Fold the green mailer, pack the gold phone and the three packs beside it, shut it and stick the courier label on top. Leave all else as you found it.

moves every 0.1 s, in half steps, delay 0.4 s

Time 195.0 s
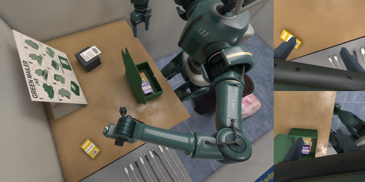C565 R517638407510599489574500568081e523607484 L488663264484598492596514474110e569596254

L447528489476520505500
L474534493488510505500
L491522495
L497508496
L501500498500500500500
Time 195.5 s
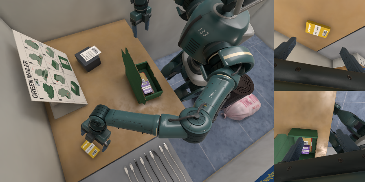C565 R517639407510599489574500568081e523607484 L459666259471588463579501439110e546598270

hold
L498504499
L495520493
L493542487
L492558482
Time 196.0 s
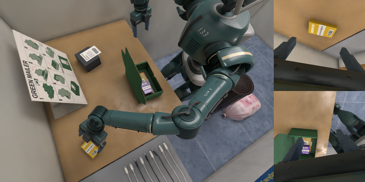C565 R517638407510599489574500568081e523607484 L457670258469587461578500437110e545599271

L488566480
L489562482
L491552488
L491540491
L495528493500500500460
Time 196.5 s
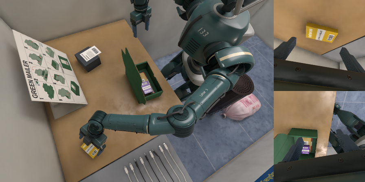C565 R517638407510599489574500568081e523607484 L455681254469587461578500437110e542606274

L497514496500500500460
L498502499500500500460
L500498500499500502460
L500498500499500502460
L500498500500500500490
